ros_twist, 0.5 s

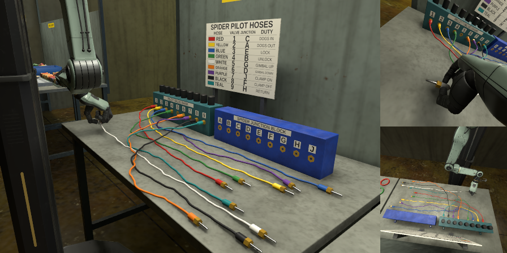R 155 272 35, -3 15 -99, 99 -12 -5, 4, tips 22 40 128, 25 70 130, 8 54 76, -14 51 68. Base. Camera 62 -1089 415, 36 89 -29, 93 -38 0

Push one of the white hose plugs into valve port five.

twist: {linear: {x: 0.085, y: -0.017, z: 0.085}, angular: {x: 0.02, y: 0.06, z: -0.53}}
gripper: {position: 0.000}
thumb: {thumb_x: 0.000, thumb_y: 0.000, thumb_z: 0.000}
index: {index_x: 0.000, index_y: 0.000, index_z: 0.000}
middle: {middle_x: 0.000, middle_y: 0.000, middle_z: 0.000}
ring: {ring_x: 0.000, ring_y: 0.000, ring_z: 0.000}
cmd_vel: {linear: {x: 0.000, y: 0.000}, angular: {z: 0.000}}
